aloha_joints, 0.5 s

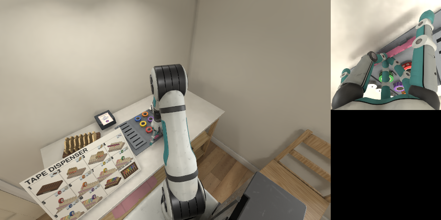R joints 30 33 114 0 33 -30, 473 -241 819, 0 0 -100, 100 -1 0, 1, tips 0 -7 145, 101 -33 139, 6 7 147, -6 7 147, -106 -34 135. Torso joints 647. Base. Camera 4 129 1599, 54 -50 -68, -67 -74 0
[0.528, 0.572, 1.993, -0.004, 0.577, -0.516, 0.01, 0.000, -0.007, 0.145, 0.101, -0.033, 0.139, 0.006, 0.007, 0.147, -0.006, 0.007, 0.147, -0.106, -0.034, 0.135, 0.647, 0.000, 0.000, 0.000]

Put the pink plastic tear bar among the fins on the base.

[0.458, 0.445, 1.945, -0.004, 0.751, -0.420, 0.00, 0.000, 0.004, 0.139, 0.100, -0.032, 0.140, -0.003, -0.004, 0.139, 0.002, -0.003, 0.139, -0.094, -0.031, 0.143, 0.647, 0.000, 0.000, 0.000]
